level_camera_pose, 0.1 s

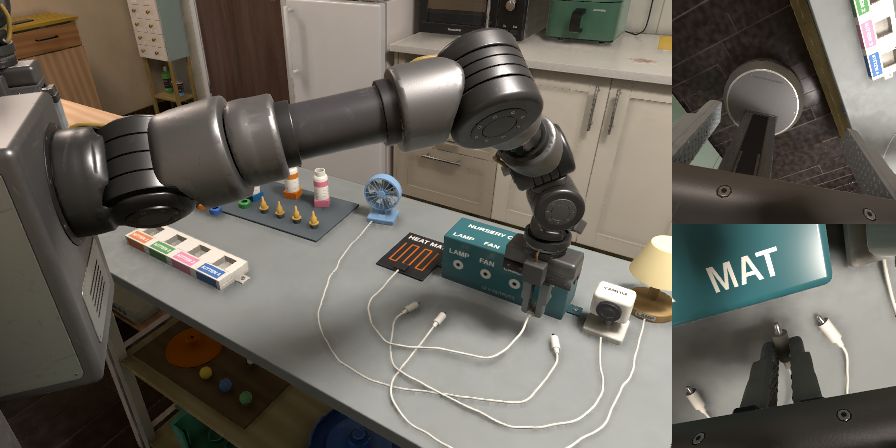R 309 608 701, -1 100 0, 78 1 -63, 12. L -502 299 770, 0 100 0, 96 0 27, 110. Base. Camera 665, -3 52 85, 100 5 0
R577652425499600500578501437012 L374575442500600500596500527110 B500500500

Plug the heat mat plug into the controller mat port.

R580652427499600500580501440000
